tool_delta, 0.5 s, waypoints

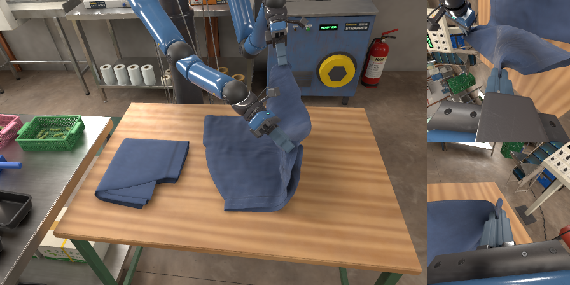R 164 590 622, 63 42 -65, -46 -48 -75, 4. L 192 498 934, 5 67 -74, 17 72 67, 4. Base. Camera 786, -5 67 74, 100 8 0

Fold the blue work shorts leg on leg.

R512499505497501500497 L480494495500500500497 B500500500
